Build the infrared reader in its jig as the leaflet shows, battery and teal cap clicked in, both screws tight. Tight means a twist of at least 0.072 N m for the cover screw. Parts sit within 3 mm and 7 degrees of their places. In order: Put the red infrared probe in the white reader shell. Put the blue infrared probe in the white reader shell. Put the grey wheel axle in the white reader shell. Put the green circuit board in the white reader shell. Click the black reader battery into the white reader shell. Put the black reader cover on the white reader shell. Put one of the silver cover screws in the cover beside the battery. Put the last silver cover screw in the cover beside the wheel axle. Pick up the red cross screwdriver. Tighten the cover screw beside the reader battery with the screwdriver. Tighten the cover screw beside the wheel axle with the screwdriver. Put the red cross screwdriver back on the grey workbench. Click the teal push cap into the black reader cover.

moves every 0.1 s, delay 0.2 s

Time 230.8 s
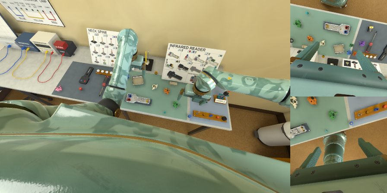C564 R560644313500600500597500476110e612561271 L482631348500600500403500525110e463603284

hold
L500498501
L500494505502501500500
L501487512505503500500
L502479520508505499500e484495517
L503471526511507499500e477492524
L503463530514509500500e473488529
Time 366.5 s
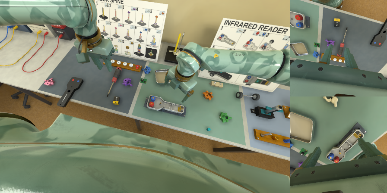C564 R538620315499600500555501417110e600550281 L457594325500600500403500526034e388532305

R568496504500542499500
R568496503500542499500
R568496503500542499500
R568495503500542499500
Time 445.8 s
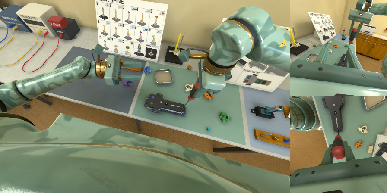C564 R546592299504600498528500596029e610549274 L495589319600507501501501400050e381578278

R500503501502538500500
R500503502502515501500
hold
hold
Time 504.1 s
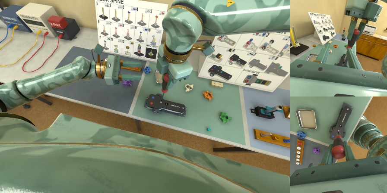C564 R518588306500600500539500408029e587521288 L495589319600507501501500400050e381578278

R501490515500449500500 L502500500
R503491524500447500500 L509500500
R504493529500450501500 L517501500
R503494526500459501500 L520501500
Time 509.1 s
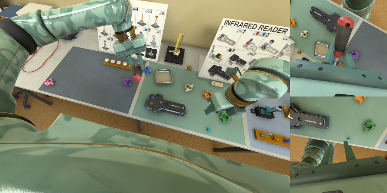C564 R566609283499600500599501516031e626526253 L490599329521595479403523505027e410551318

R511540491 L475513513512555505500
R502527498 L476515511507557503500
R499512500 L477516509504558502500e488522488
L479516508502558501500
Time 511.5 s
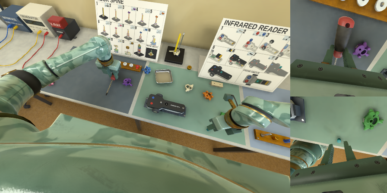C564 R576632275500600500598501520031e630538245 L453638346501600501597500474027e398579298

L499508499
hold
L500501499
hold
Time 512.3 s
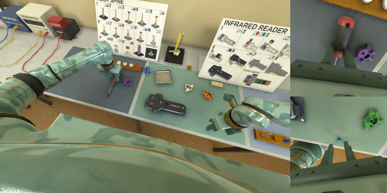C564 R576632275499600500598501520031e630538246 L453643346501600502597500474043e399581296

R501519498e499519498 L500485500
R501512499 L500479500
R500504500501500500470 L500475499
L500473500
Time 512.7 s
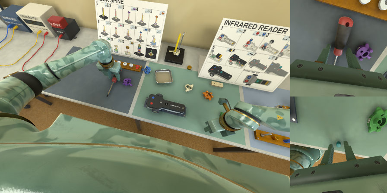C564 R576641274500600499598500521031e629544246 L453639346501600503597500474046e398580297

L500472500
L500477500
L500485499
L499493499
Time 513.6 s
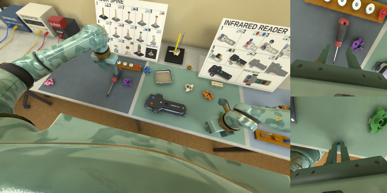C564 R576641274500600500598500521012e629545246 L453626346501600502597500474046e396573300

R500481499 L514445489
R500477500 L517438487498500500500
R499468501500498500500 L515443489
R495460503500497500500 L511455491498500501500
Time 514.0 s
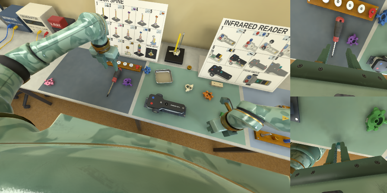C564 R576636274500600500598500521012e630543244 L456612344501600502597500474046e395567304

R479464512499495500500 L506474494
R462473522499494500500 L502490498499500500500
R450484530499494500500
R446490532500494500500 L499500501
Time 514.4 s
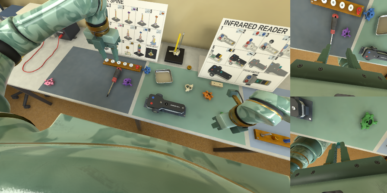C564 R573622276500600501597500524012e630536245 L461594340500600501596500474046e397555311

R446493531501494501500
R445493531501494501500
R446493531500494501500
R447495532500494501500
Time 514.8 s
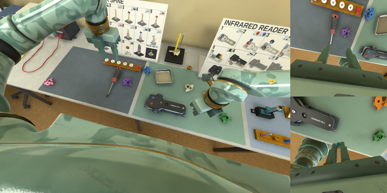C564 R551617289501600500594499533012e615535270 L461594340500600500597500474046e397555310

R455507527501495501500
R465521520501496501500
R481528511501497501500
R494525504
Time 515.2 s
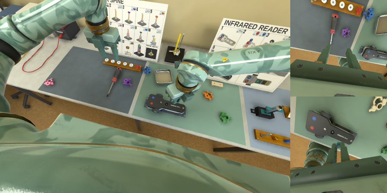C564 R530616301501600499591500541012e596536285 L461594340500600500597500474046e397555310

R500516500
hold
hold
hold
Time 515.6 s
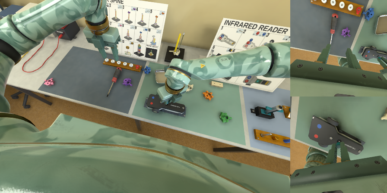C564 R525626304500600500590500543012e590542288 L461594340500600500597500474046e397555310

R501506500
R501512500
R501513500
R500509500
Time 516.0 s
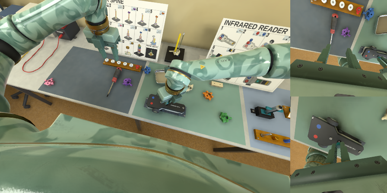C564 R525627304500600500590500543012e590543288 L461594340500600500597500474046e397555310

hold
hold
hold
R500500500500500500510
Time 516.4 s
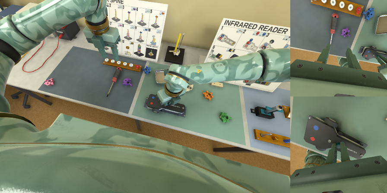C564 R525631304500600500590500543012e589546288 L461594340500600500597500474046e397555310

hold
hold
hold
R500496499
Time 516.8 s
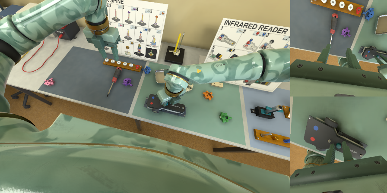C564 R525631304500600500590500543022e589546288 L461594340500600500597500474046e397555310

R501491499
R501490499500500500478
hold
hold
hold
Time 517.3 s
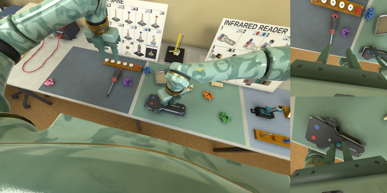C564 R526628304500600500590500543007e590544288 L461594340500600500597500474046e397555310

R500502500
R500505500
R500508500
R500510499
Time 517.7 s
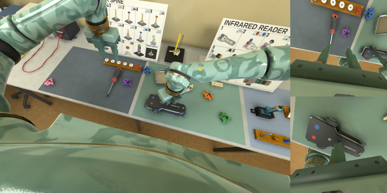C564 R526629304500600500590500543000e590544288 L461594340500600500597500474046e397555310

R500508499
R500508499
hold
R500508499500500500500
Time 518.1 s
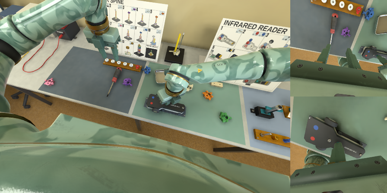C564 R526630304500600500590500543000e590545288 L461594340500600500597500474046e397555311

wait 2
R500504499
R500499499
R500493499
R499485499
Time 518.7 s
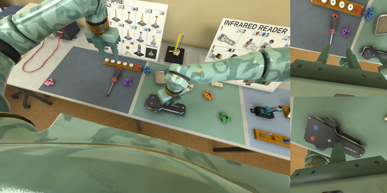C564 R526630304500600501590500543000e589545288 L461594340500600500597500474046e397555310

R500479499
R501475500500502500540
R508470499500510500500
R519466497500519500500e523484488
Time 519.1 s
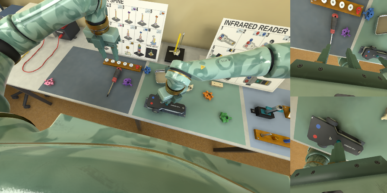C564 R526625304500600500590500543000e590541288 L461594340500600500597500474046e397555310

R535463495500522500500e536482478
R548463494499520500500
R554463493499518500500
R552465493499517500500
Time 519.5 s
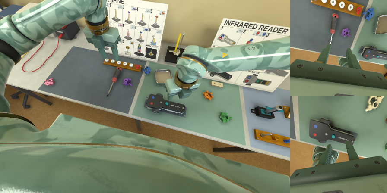C564 R533611303500600501597500522040e600534283 L461594340500600500597500474046e397555310

R545469493499514499500
R534477495499511499500
R519487497
R507496499500502499500
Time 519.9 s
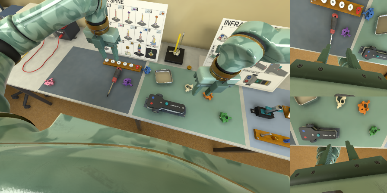C564 R554597300499600500600501498040e617525267 L461594340500600500597500474046e397555310

hold
R500500500
hold
hold
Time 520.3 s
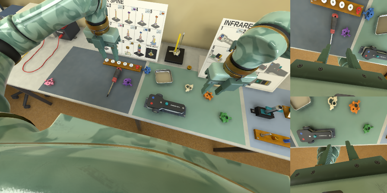C564 R559594300500600500600500493040e620524263 L461594340500600500597500474046e397555310

hold
R501500500
hold
hold
hold
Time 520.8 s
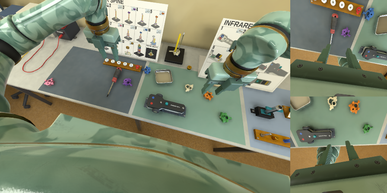C564 R559594300500600500600500493040e620524263 L461594340500600500597500474046e397555310

hold
hold
hold
hold
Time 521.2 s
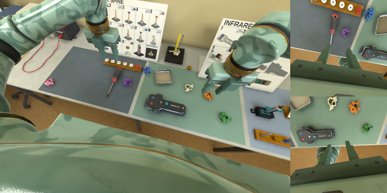C564 R559594300500600500600500493040e620524263 L461594340500600500597500474046e397555310

hold
hold
hold
hold
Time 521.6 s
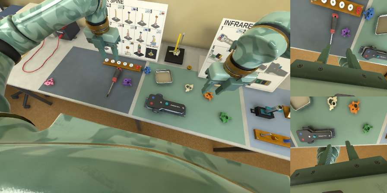C564 R559594300500600500600500493040e620524263 L461594340500600500597500474046e397555310

done
